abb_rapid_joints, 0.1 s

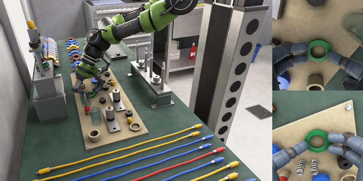R joints 0 -8 84 -17 -38 -154, 456 -240 7, 0 -1 -100, -96 27 0, 32, tips 0 -25 130, 12 25 131, -12 25 131. L joints -36 21 47 -43 -51 -102, 532 -35 6, 0 0 -100, 94 33 0, 33, tips 0 25 129, 12 -24 130, -12 -25 130. Torso joints 813. Base. Camera 605 718 478, -30 -79 -53, -93 36 -2
T_ROB_R: MoveAbsJ [-0.3,-8.2,83.8,-17.0,-37.9,-154.4], vmax, fine, tool0;
T_ROB_R: g_MoveTo 32.4;
T_ROB_R: Set_thumb [0.0,-24.6,129.6];
T_ROB_R: Set_index [11.5,24.8,130.8];
T_ROB_R: Set_middle [-11.5,25.1,130.9];
T_ROB_L: MoveAbsJ [-35.9,20.9,47.2,-42.6,-51.1,-101.9], vmax, fine, tool0;
T_ROB_L: g_MoveTo 32.6;
T_ROB_L: Set_thumb [0.0,25.2,128.7];
T_ROB_L: Set_index [11.5,-24.4,130.4];
T_ROB_L: Set_middle [-11.5,-24.5,130.5];
Set_torso [813.4];
Set_base [0.0,0.0,0.0];

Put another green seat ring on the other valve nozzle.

T_ROB_R: MoveAbsJ [-0.5,-8.7,86.2,-16.0,-39.6,-155.8], vmax, fine, tool0;
T_ROB_R: g_MoveTo 17.4;
T_ROB_R: Set_thumb [0.0,-21.3,127.9];
T_ROB_R: Set_index [11.5,20.5,129.0];
T_ROB_R: Set_middle [-11.5,21.1,129.9];
T_ROB_L: MoveAbsJ [-35.9,19.4,51.7,-41.1,-53.3,-104.4], vmax, fine, tool0;
T_ROB_L: g_MoveTo 17.6;
T_ROB_L: Set_thumb [0.0,21.3,127.8];
T_ROB_L: Set_index [11.5,-21.3,129.6];
T_ROB_L: Set_middle [-11.5,-21.5,129.5];
Set_base [0.0,-0.1,0.0];
